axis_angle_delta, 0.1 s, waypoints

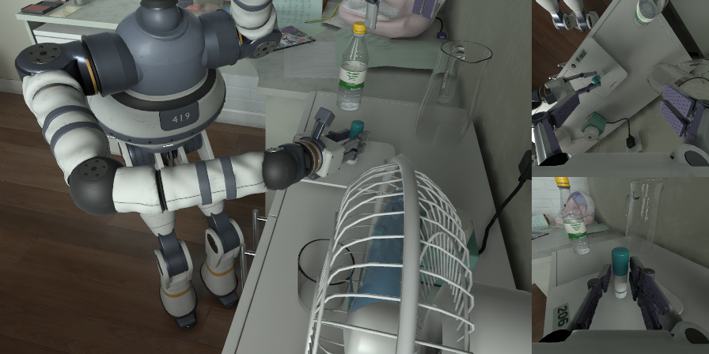R 370 254 882, -26 94 -24, 96 26 -1, 30. L 336 352 1087, 0 0 -100, 0 100 0, 120. Camera 848 -236 1348, -65 39 -65, 52 86 0

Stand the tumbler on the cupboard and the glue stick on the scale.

right position: 0.0 0.0 0.1; rotation: 0.18 -0.97 0.14 0.4; gripper: 5.2
left position: 0.0 0.0 0.0
